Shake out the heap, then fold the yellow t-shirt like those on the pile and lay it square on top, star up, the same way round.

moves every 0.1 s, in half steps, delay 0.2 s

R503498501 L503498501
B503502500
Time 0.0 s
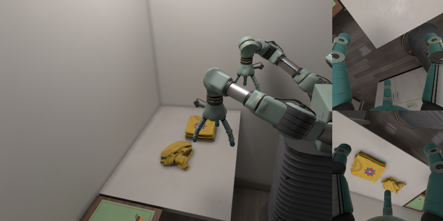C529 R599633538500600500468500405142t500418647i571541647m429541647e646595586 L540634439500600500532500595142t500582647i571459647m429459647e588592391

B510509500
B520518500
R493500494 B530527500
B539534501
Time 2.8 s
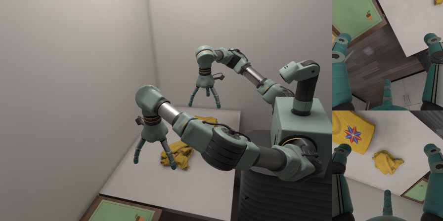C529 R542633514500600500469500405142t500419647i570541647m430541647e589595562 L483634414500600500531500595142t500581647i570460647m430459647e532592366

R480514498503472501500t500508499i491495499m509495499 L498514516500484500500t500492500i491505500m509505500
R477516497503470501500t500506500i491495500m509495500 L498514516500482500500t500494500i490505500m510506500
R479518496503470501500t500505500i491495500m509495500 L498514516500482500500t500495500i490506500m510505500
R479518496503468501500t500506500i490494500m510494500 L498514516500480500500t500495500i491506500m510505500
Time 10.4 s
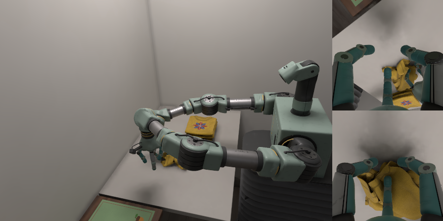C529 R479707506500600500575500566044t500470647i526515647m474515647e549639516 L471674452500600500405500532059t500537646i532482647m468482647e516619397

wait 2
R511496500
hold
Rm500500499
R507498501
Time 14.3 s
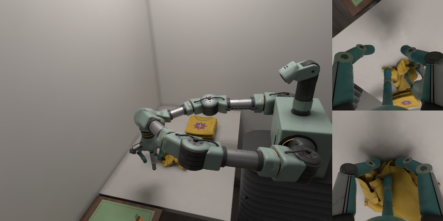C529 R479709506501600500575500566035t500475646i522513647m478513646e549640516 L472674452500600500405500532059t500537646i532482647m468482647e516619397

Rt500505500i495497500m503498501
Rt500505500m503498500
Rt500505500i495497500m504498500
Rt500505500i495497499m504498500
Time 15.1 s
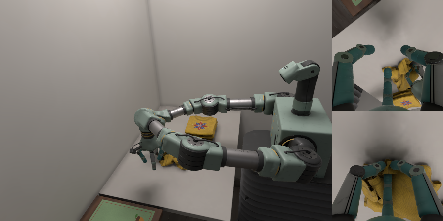C529 R479709506501600500575500567014t500487647i512507647m484509646e549640516 L472674452500600500405500532059t500537646i532482647m468482647e516619397

Rt500506500i493496499
Rt500506499
Rt500507499i493495498
Rt500509495i488492493m508496497
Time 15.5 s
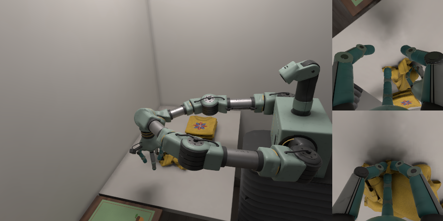C529 R479709506500600500575500566010t500492647i510506648m483509646e549640516 L472674452500600500405500532059t500537646i532482647m468482647e516619397

Rt500521487i474484480m523487487
Rt500530478i463477465m533481475
Rt500532476i462476462m531483475
hold
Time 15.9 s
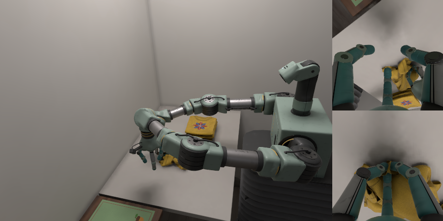C529 R479709506500600500575500567003t500494647i508507648m489505644e549640516 L471674452500600500405500532059t500537646i532482647m468482647e516619397

R507502501m529484476
hold
hold
hold
hold
hold
hold
hold
R507504501
hold
R507502501
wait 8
R510482502
R514462503
R518440506
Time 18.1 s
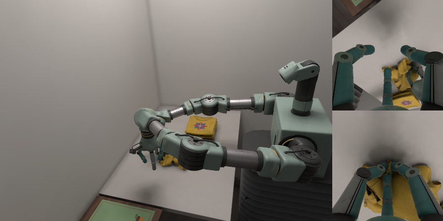C529 R479709506500600500575500567002t500494647i508507648m490505643e549640516 L471674452500600500405500532059t500537646i532482647m468482647e516619397

R520430507500502500500
R524426510500508500500
R527426512500514500500
R531426517500520500500
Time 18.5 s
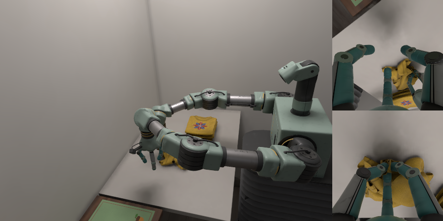C529 R481700507500600500575500566002t500494647i508507648m490505643e550634521 L471674452500600500405500532059t500537646i532482647m468482647e516619397

R533426521500524500500
R539428525499526498500
R540430529499526498500
R544436531499526498500
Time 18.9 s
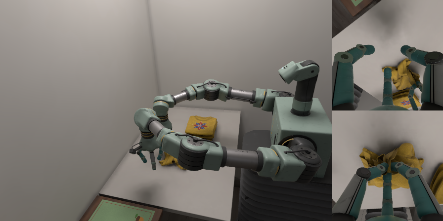C529 R486688510500600500582500557002t500494647i508507648m490505643e553625528 L471674452500600500405500532059t500537646i532482647m468482647e516619397

R544440531500526500500t500531477
R544446531500524500500
R540452529500520500500m528484476
R528468521
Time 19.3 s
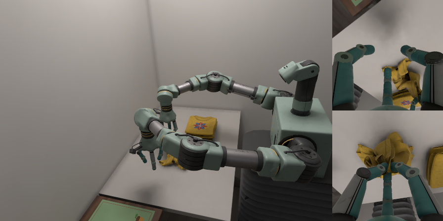C529 R492677515500600500590500543002t500494647i508507648m491505643e559616537 L471674452500600500405500532059t500537646i532482647m468482647e516619397

hold
hold
hold
hold
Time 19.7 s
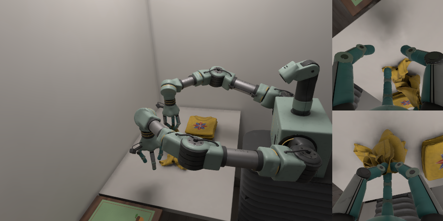C529 R496672518500600500593500537002t500494647i508507648m491505643e563612543 L472674453500600500405500532059t500537646i532482647m468482647e516619397

hold
R502498499
R499498498
hold
R502498499500502500500
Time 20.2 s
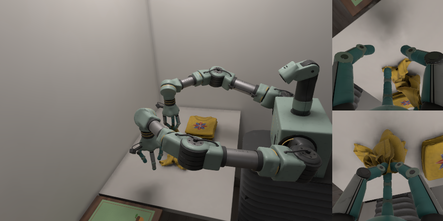C529 R496672518500600500593500537002t500494647i508507648m491505643e563612542 L472674452500600500405500532059t500537646i532482647m468482647e516619397

hold
hold
hold
hold
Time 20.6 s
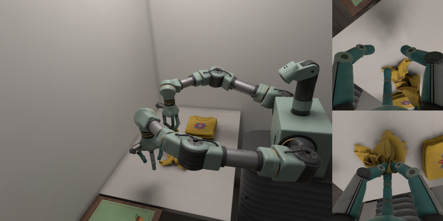C529 R496672518501600500593500536002t500494647i508507648m491505643e563612542 L471674452500600500405500532059t500537646i532482647m468482647e516619397

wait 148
R508474492499504507500 L508486488507500501500t500505500i504497500m495497500
R513448486497508512500 L511474476514500503500t500514500i512493500m488493500
R520424481496514517500 L516460465521500504500t500514500i512493500m487493500
R523418477494516518500 L519456462524500505500
R521414478493516520500 L521454463526500506500
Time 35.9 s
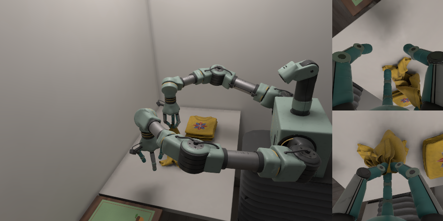C529 R497667517496600499594504534002t500494647i508507648m491505643e564610544 L472671450499600505405498532075t500546646i539478647m461478647e516619393

R521412478493516520500 L519456464528500505500
R521406478494518522500 L520454465530500505500
R523402477492518523500 L522452465530500505500
R524400479493518525500 L523450466531500506500
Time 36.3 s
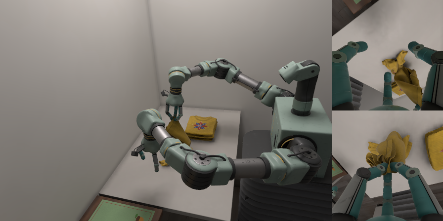C529 R499655513486599497596515525001t500494647i508507648m491505643e570603548 L475665445496598518405490531088t500552646i545474647m455474647e517619377

R525398481493520525500 L525448468533500506500
R525394481493520525500 L528448473533500506500e522532430
R525392483491520525500 L529448477533500506500
R523392484490518524500 L529450481533500506500
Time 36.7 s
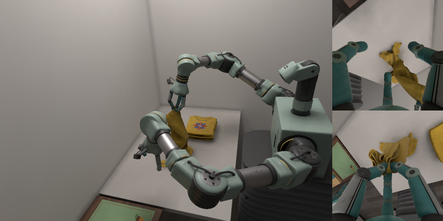C529 R503636509469595495594531512001t500494647i508507648m491505643e577596551 L479655439492592539406480528088t500552646i545474647m455474647e521622363

R524392485489518524500 L531450485533500506500
R524392485488518523500 L531450487533500506500
R525392487486516523500 L532450489531500506500
R523392488486516523500 L531450491531500506500
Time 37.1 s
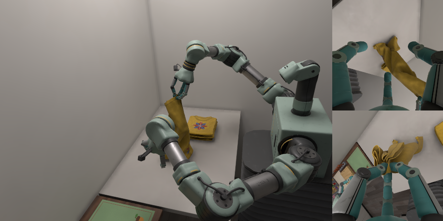C529 R506617506455589494589545499001t500494647i508507648m491505643e584588551 L483647436488582556407471523088t500552646i545474647m455474647e526627352

R522394491486516523500 L532450493531500506500
R522396491486516523500 L530452494531500506500
R520398491485514521500 L530454494530500505500
R520400491485514521500 L531456496528500505500
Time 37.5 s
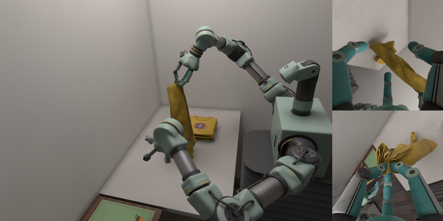C529 R509599504443582492582556487001t500494647i508507648m491506643e590582551 L488638435485570570408464517088t500552646i545474647m455474647e530631343

R518404492487514521500 L530458500528500505500
R518408492489514520500 L529458501526500506500
R517412495489512520500 L529460503526502504500
R516418497488512518500 L528464504523500503500
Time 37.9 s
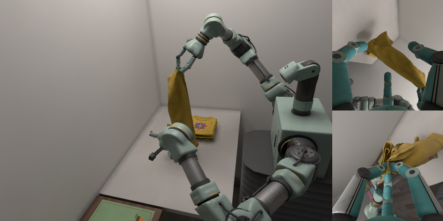C529 R512582502432573491573564475001t500494647i508507648m492506643e595577549 L493631435483557581410459510088t500552646i545474647m455474647e534634337

R514426498489510515500 L526468506521500504500
R513448499494508511500 L518478506514500503500
hold
R504492500499502503500
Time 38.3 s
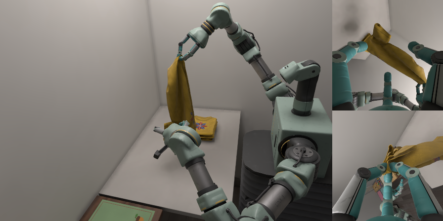C529 R514568501425566491564569466001t500495647i508507648m492506643e598572546 L497625435481545588411455504088t500552646i545474647m455474647e537637334

hold
hold
hold
hold
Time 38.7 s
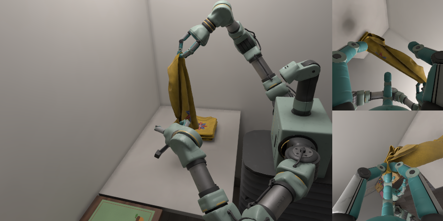C529 R514566501424564492563569465001t500495647i508507648m492506643e599571545 L497624435482543588411455503088t500552646i545474647m455474647e538637333

R505496502 L505496502
hold
hold
L503496503
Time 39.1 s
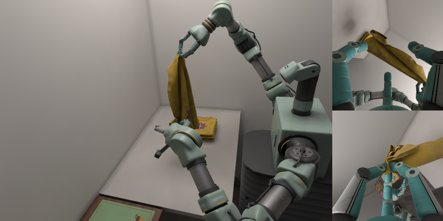C529 R514566501424564492563570465001t500495647i508507648m492506643e599571545 L498624436482543588411455503088t500552646i545474647m455474647e538637333

R503498503
hold
hold
R505498502
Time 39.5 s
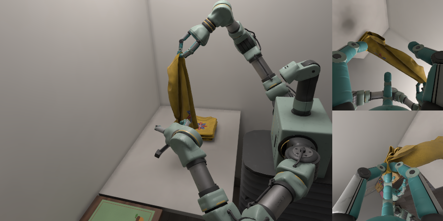C529 R514566501424564492563570465001t500495647i508507648m492506643e599571545 L498624436482543588411455503088t500552646i545474647m455474647e538637333

R499518503
R473592514
R458638518
R481556512
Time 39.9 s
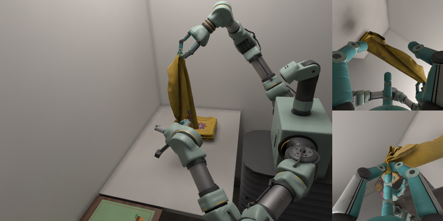C529 R514567501424564492563570465001t500495647i508507648m492506643e599571546 L498624436482543588411455503088t500552646i545474647m455474647e538637333

R523416497
R530408489
R502530495
R477608508
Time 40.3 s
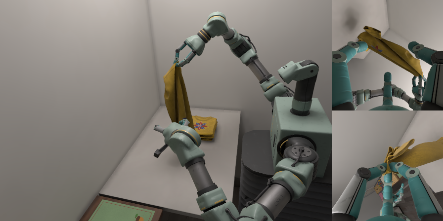C529 R510573503424564491562569464001t500495647i508507648m492506643e596577550 L497624437482543588411455504088t500552646i545474647m455474647e538637333

R491522510 L497500508500500500500
R526398500 L498500510
R525428492 L504496500
R495558498
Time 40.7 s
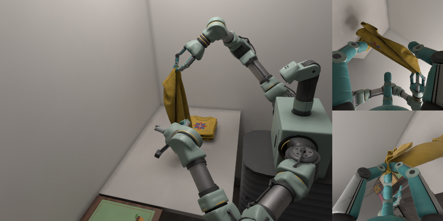C529 R509579504424564492563569464001t500495647i508507648m492506643e595579553 L497624436482543588411455503088t500552646i545474647m455474647e538637333

R479600507
R499496507
R535374496
R546372485
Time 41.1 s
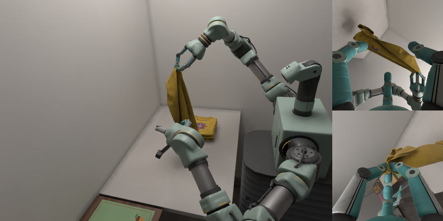C529 R509582503424564492563570465001t500495647i508507648m492506643e595579552 L498624435481543589411455503088t500552646i545474647m455474647e538638333

R537436484
R513492495
R500506504
hold
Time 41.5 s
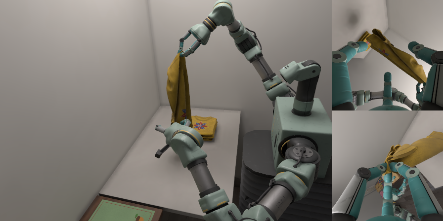C529 R515565501424564492562570465001t500495647i508507648m492506643e599570545 L498623435481542589411455503088t500552646i545474647m455474647e538637333

hold
hold
hold
hold
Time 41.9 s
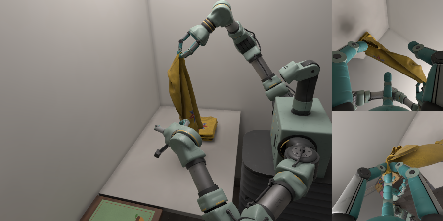C529 R514566502424564492563569464001t500495647i508507648m492506643e599571545 L497624436482543588411455503088t500552646i545474647m455474647e538638333

hold
hold
hold
hold
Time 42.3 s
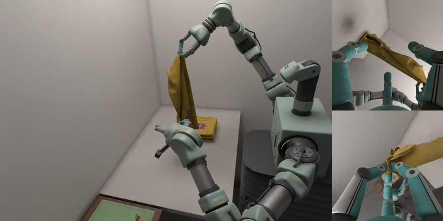C529 R514566501424564492563570465001t500495647i508507648m492506643e599571545 L498624436481543589411455503088t500552646i545474647m455474647e538637333

hold
hold
hold
hold
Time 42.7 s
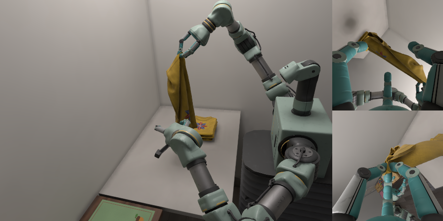C529 R514566501424564492563570465001t500495647i508507648m492506643e599571545 L498624436482543589411455503088t500552646i545474647m455474647e538637333

hold
hold
hold
hold
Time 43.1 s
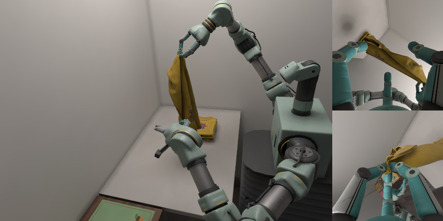C529 R514566501424564492563570465001t500495647i508507648m492506643e599571545 L498624436481543589411455503088t500552646i545474647m455474647e538637333

hold
hold
hold
hold
